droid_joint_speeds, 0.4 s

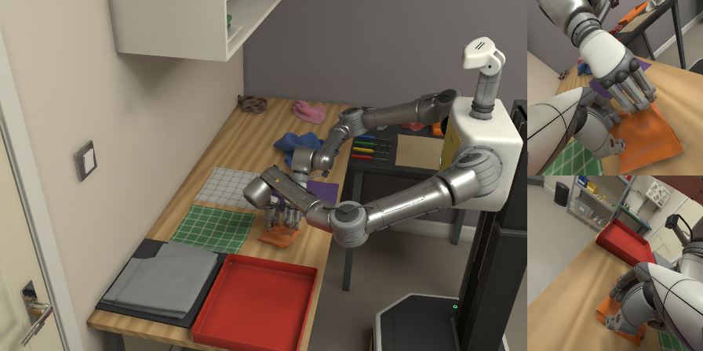R joints 62 32 -68 100 69 -53 -1, 608 58 46, -1 1 -100, 23 97 1, 33, tips 15 26 134, 25 75 136, 7 75 135, -12 76 132. L joints 65 36 -58 73 103 -69 -61, 697 87 48, 2 -2 -100, 18 98 -2, 30, tips 15 -27 134, 25 -73 135, 6 -74 135, -11 -74 131. Torso joints 682. Base. Camera 493 1594 1195, 13 -84 -53, -99 -15 0

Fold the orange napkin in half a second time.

[0.01, -0.04, -0.01, -0.05, 0.02, 0.01, -0.03, 0.68, 0.000, 0.000, 0.000, 0.000, 0.000, 0.000, 0.000, 0.000, 0.000, 0.000, 0.000, 0.000, 0.00, 0.00, 0.00, -0.01, 0.00, 0.00, 0.00, 0.71, 0.000, 0.000, 0.000, 0.000, 0.000, 0.000, 0.000, 0.000, 0.000, 0.000, 0.000, 0.000, 0.000, 0.000, 0.000, 0.000]
